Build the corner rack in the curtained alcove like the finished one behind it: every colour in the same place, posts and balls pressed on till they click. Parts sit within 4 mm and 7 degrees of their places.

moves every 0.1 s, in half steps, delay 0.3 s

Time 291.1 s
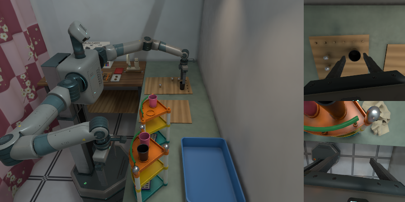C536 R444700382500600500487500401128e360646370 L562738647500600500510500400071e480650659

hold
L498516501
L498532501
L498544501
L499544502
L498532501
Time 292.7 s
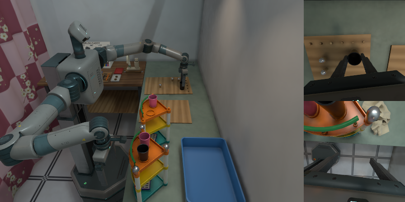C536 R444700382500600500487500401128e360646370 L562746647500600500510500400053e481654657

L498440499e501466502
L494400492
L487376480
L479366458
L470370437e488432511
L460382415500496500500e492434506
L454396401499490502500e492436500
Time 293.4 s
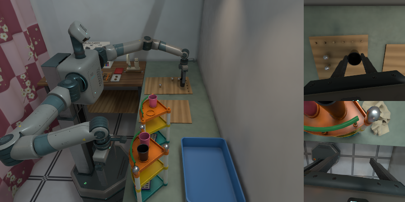C536 R444700382500600500487500401128e360646370 L562734645500600500510500400053e479647659

L449410389499488502500
L445420382499486502500
L443428375499488502500
L441436372500488500500
L442440371500490500500e514456467
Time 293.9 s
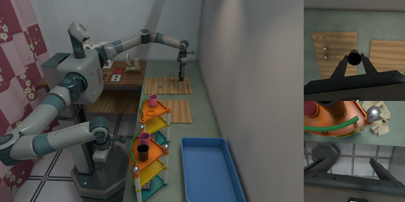C536 R444700382500600500487500401128e360646370 L555712629500600500514500401053e476634662

L440444370498490501500
L440444370498490501500
L440444372498490501500
L441444372499490502500e526456439
L442444371499490502500e526454433
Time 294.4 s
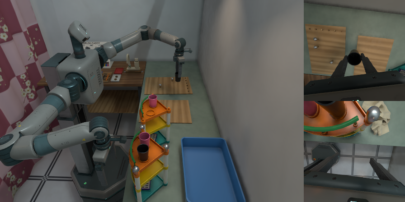C536 R444700382500600500487500401128e360646370 L544699604501600501521500402053e477626657

L440444370499490502500e526452426
L440446370500490500500e524454424
L440444370498490499500e524454419
L440444372498488499500e521452414
L441444372498488499500e521456408
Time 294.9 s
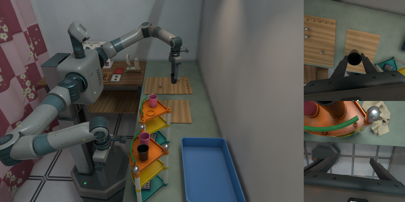C536 R444700381500600500487500401128e360646370 L533688578500600500528500404053e482617646

L440444372499490502500e517454401
L442446371499490502500e514454396
L440444370498490501500
L440444370498490499500
L440444372498490499500
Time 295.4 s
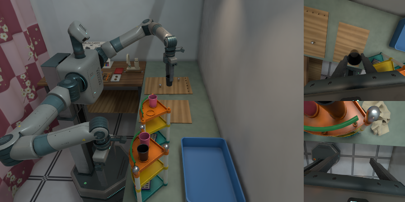C536 R444700381500600500487500401128e360646370 L522677552500600501536500407053e486607629

L441444372500490500500
L441446372500490500500e490460378
L442446371500490500500e483460374
L440446370498488499500e476462374
L438452369498488499500e475470372
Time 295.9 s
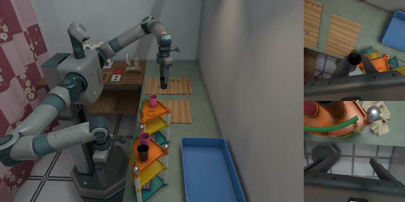C536 R444700381500600500487500401128e361646370 L511667526500600500542500409053e487598608

L438458369498488499500e471476371
L437476367498488499500e470488366
L440496370498488499500e470500368
L446536384498490499500e480518384
L457572406e493534404
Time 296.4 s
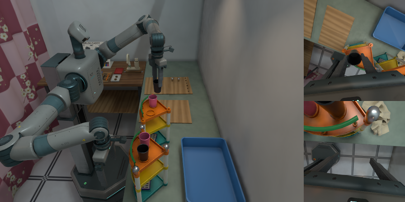C536 R444700381500600500487500401128e361646370 L500657500500600501549501413053e483591583

L471590442
L485586473
L493558494
L496530501
hold
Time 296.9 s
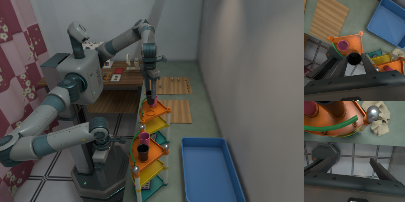C536 R444700381500600500487500401128e361646370 L490664478500600501554501416053e479593562

hold
hold
hold
hold
hold
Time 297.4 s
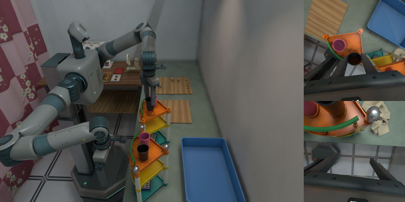C536 R444700382500600500487500401128e361646370 L490672476500600500554500416053e481597561

L498498506
hold
L498498506
hold
hold
hold
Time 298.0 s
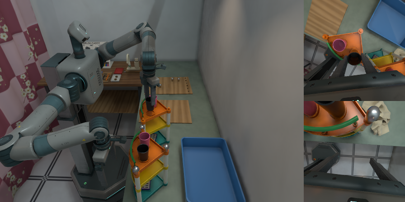C536 R444700381500600500487500401128e361646370 L490672476500600500554500416053e481597562

L497514503499500502500
L497530503
L497540503501500504500
L497538503
L497532503499500502500
L497526503
L497516503
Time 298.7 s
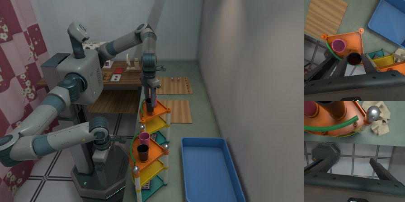C536 R444700381500600500487500401128e361646370 L490675477499600500554501416053e482599562

hold
hold
hold
hold
hold
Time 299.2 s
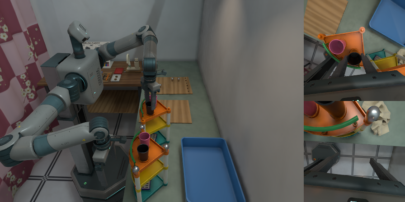C536 R444700381500600500487500401128e361646370 L490680477498600500554501416053e484602562

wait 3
L498500501500500500513
hold
hold
L497498503
L497482503e493490496
L497454503e487478496
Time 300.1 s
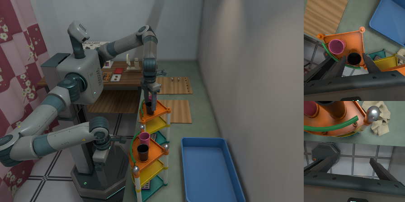C536 R444700381500600500487500401128e361646370 L490681477498600500554501416066e484602561

L500426521e485464514
L503412553e491456545
L508424592500502500493e501460582
L513454625500508500500e513472612
L516486644500512500489e520488631
L516510651500514500500
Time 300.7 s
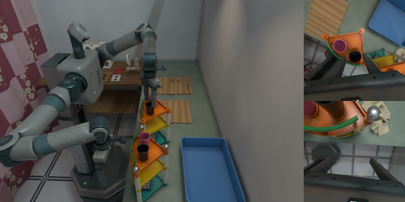C536 R444700381500600500487500401128e361646370 L490672479498600500554501416066e482597564

L516526651500514500484
L514536650502514501500
L514540650502512501497e510524636
L512540650502512501500
L514542650502510501500
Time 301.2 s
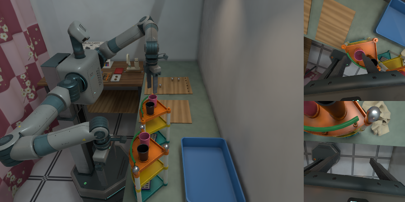C536 R444700382500600500487500401128e361646370 L493669505499600499548500412049e485593590

L512542650502510501500
L514544650500510500500
L514542650500512500500e475542634
L514542650500512500500
L514542650502512499500
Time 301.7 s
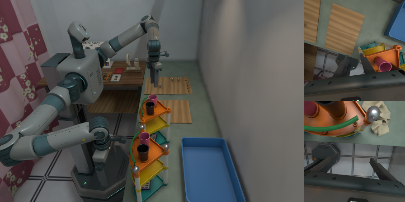C536 R444700381500600500487500401128e360646370 L496677534499600500541500409046e486599618

L514542650502512499500
L515544648502510499500
L515542648500510500500e440554618
L515542648500510500500e436556612
L514542650500512500500e429554608
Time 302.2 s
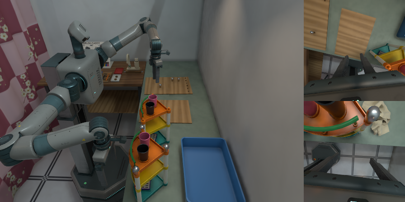C536 R444700382500600500487500401128e360646370 L499686563499600500533500406046e479608645

L514542650502512499500e427556601
L514544650502512501500e422554596
L514544650502510499500
L515544648500510500500
L515546648501510498500
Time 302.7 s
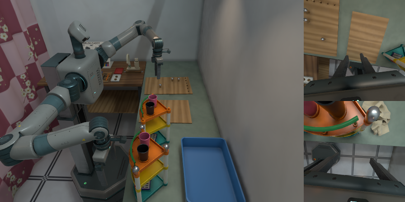C536 R444700382500600500487500401128e360646370 L503694592499600499526500403046e466620669

L516550646501512498500
L514556644502512499500
L513566639502514499500e435544544
L513576633502514499500
L512590622502512499500
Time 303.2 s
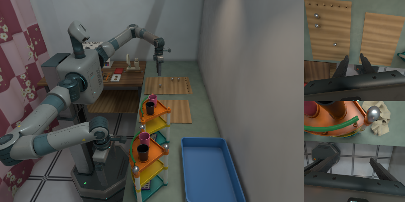C536 R444700382500600500487500401128e361646370 L506703621500600499519499402046e449631685

L510606607
L508620588
L504634566
L502630542e509526496
L500614523
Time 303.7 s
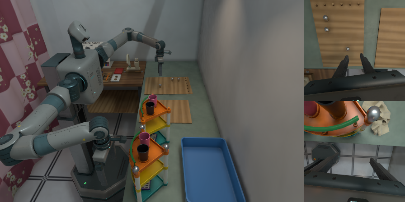C536 R444700382500600500487500401128e361646370 L509719646500600500510500401046e438640692

L499582510
L497546503
hold
L498504499
hold
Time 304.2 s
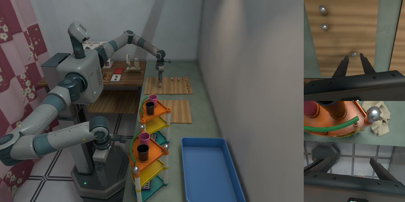C536 R444700382500600500487500401128e361646370 L510743655500600500510500400046e439646692

hold
hold
hold
L500498500
L501498498
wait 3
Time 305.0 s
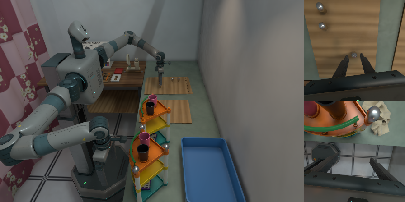C536 R444700382500600500487500401128e361646370 L510746655500600501510501401046e440647692

hold
L498518501
L499536502
L499552502
L499554502
L498540501498500499500
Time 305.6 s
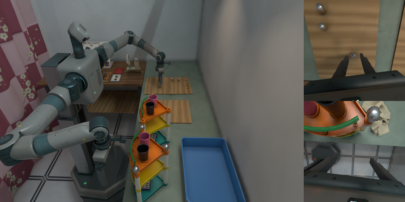C536 R444700382500600500487500401128e361646370 L510746655500600500510500401046e440647691

hold
hold
hold
hold
L500498500500500500460
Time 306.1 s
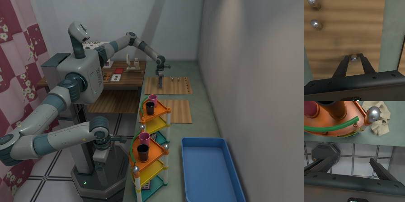C536 R444700382500600500487500401128e361646370 L510755655500600500510500401046e443649690

L500498500500500500460
L498498499500500500468
hold
hold
hold
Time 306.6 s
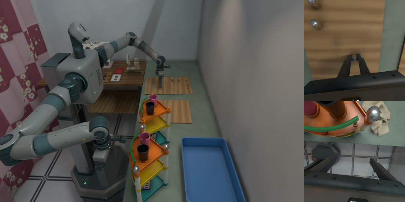C536 R444700382500600500487500401128e361646370 L510755655500600500510500401026e443649690

hold
L498470499
L499442496
L499414468e496472501
L500404437
L501406404
L503416384
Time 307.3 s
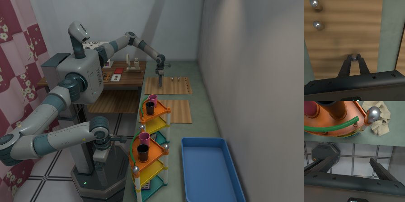C536 R444700382500600500487500401128e361646370 L510750655500600500510500401026e441649691

L502424371499502502500
L501430367e572464452
L502434365e576460445
L503438363500502500500e581456438
L503440363e580458434
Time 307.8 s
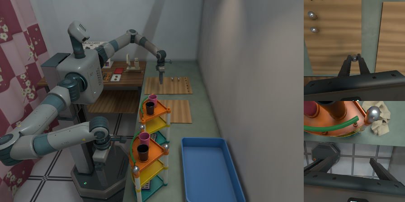C536 R444700382500600500487500401128e361646370 L511734635500600500510500400026e447643688

L503440361e583456424
L503440361e579458421
L503440361498502499500e577454414
L501440363
L503440363
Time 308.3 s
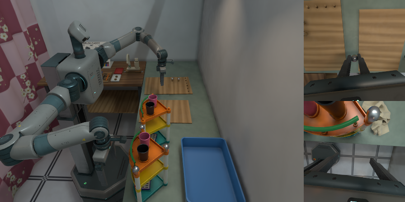C536 R444700382500600500487500401128e361646370 L512721608500600501509501400026e462634676

L503440363
L503440363
L503440363500502500500e561458384
L503440363e553454382
L503440363e548456379
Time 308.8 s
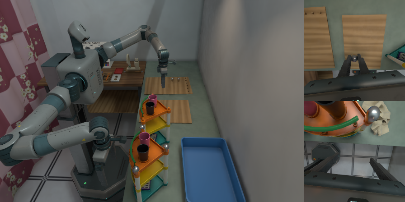C536 R444700381500600500487500401128e361646370 L513710581500600500508500400026e477626658

L503440363498502499500e542462377
L503440363e536466377
L503440363e529466373
L503440363e524468369
L503440363498502499500e518470368
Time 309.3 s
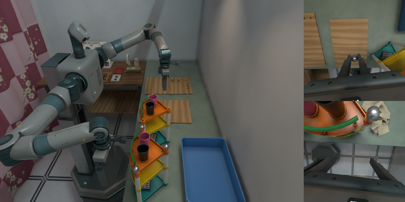C536 R444700381500600500487500401128e360646370 L514698553500600501507501400026e488617635

L502440365e512472366
L502440365
L503440363
L503442363
L501444361498502499500
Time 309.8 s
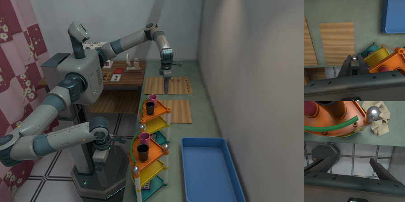C536 R444700381500600500487500401128e361646370 L516687526500600500506500400026e492610610

L501448363e480490346
L501454361
L502466365
L502494394
L500520429
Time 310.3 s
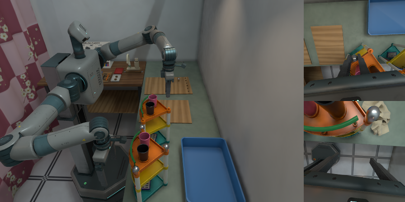C536 R444700381500600500487500401128e361646370 L517676498499600500505500400026e491607582

L499528466
hold
hold
L497500503500502500500
hold
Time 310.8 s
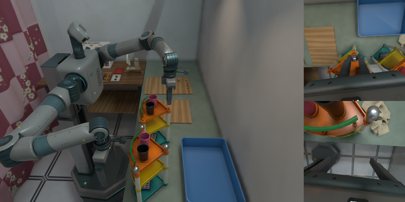C536 R444700381500600500487500401128e361646370 L517676480500600500505500400026e487610561

hold
hold
L499512504
L499526504
L499534502
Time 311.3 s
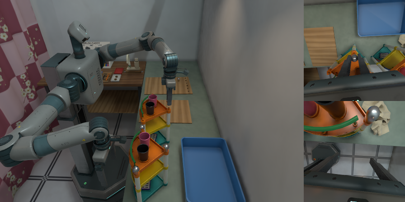C536 R444700381500600500487500401128e361646370 L517677480500600500504500400026e488611561

L498534501
L498530501
L497530503e502512494
L497532503
L497534503
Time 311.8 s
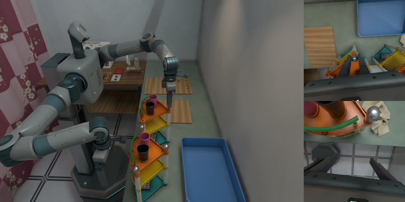C536 R444700381500600500487500401128e361646370 L518682480500600500504500400026e489613561

L497536503
L497542503
L497544503
L498542501
L497532503
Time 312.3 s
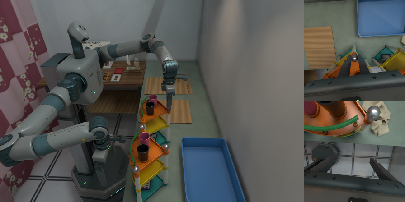C536 R443699382500600500487500401128e361646370 L517686480500600499505499400026e489615561

L497520503
L497510503
L497500503
L497498503
hold
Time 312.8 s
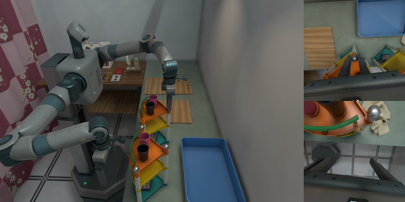C536 R443700382500600500487500401128e361646370 L518686480500600499505499400026e489615561

hold
hold
hold
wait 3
L494498505
hold
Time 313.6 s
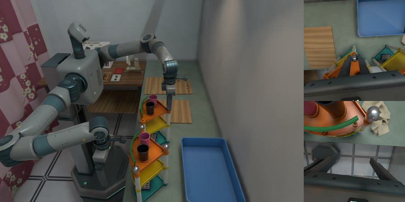C536 R444700381500600500487500401128e361646370 L518686480500600500504500400026e489615561

hold
L496498505
hold
hold
L497498503502500501514
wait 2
L497498503500500500500
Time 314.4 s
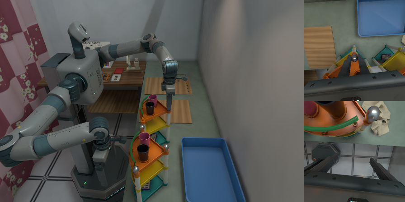C536 R444700381500600500487500401128e361646370 L517686480500600500505500400026e489615562

L497484503
L497458503
L500440523
L504442557e502466551
L511464597e513470589
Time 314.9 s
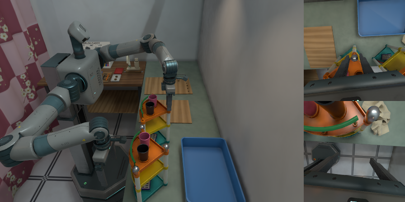C536 R444700381500600500487500401128e361646370 L517685480500600500505500400040e489615561

L515494627e521480619
L517520642500498500503e524496630
L516536646e521508633
L514542644500498500504e518516632
L512546643e512522629
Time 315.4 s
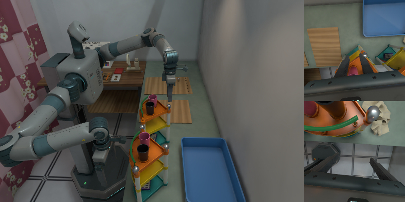C536 R444700381500600500487500401128e361646370 L519678495500600500505500400040e490609573

L512548643e507524627
L514550644e501530623
L514550644e496532622
L516550644e490534618
L514550644e485534614
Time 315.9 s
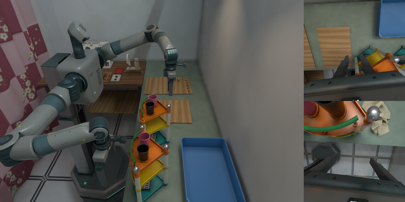C536 R444700381500600500487500401128e360646370 L522687522501600499506499400044e493611601

L514550644502498501500e480534611
L514550644e474534611
L514548644e471538606
L514550644e465536604
L514550644500498500500e462540601
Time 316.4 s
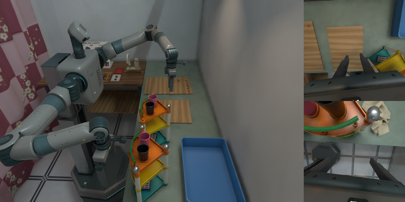C536 R444700382500600500487500401128e360646370 L526697550501600500506500400044e491617626

L514550644e457536598
L514550644
L515550642
L514550644
L516550644e454536572
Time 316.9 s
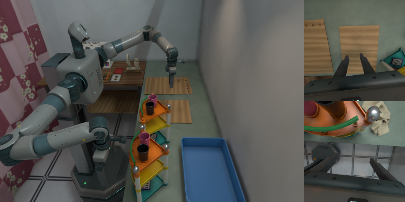C536 R444700382500600500487500401128e360646370 L529707578500600500507500400044e484624647

L516550644
L515550642500498500500
L515550642
L515550642e456534552
L514550644502498501500e460528543
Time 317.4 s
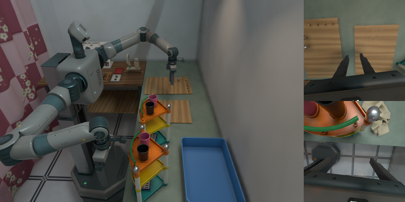C536 R444700382500600500487500401128e360646370 L532717606500600500507500400044e474631664

L514550644
L515550642
L517548642
L515550642
L515548642501498498500e482530518
